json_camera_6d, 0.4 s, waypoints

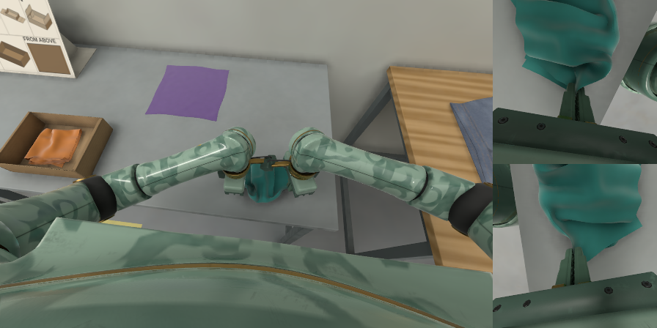R 131 65 615, 0 45 89, -20 -88 44, 2. L -23 61 617, 1 44 90, -11 89 -44, 3. Base. Head 7 63. Camera 1399, 0 -45 -89
{"right": {"position": [0.131, 0.065, 0.615], "rotation": [-0.981, 0.174, -0.091, -0.196, -0.876, 0.441], "gripper": 0.002}, "left": {"position": [-0.023, 0.061, 0.617], "rotation": [0.994, 0.090, -0.057, -0.106, 0.893, -0.437], "gripper": 0.003}, "base": [0.000, 0.000, 0.000], "head": [0.120, 1.099]}

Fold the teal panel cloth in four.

{"right": {"position": [0.136, 0.040, 0.579], "rotation": [-0.994, 0.094, -0.051, -0.107, -0.878, 0.467], "gripper": 0.000}, "left": {"position": [-0.035, 0.029, 0.585], "rotation": [0.994, 0.088, -0.059, -0.105, 0.896, -0.431], "gripper": 0.000}, "base": [0.000, 0.000, 0.000], "head": [0.114, 1.099]}
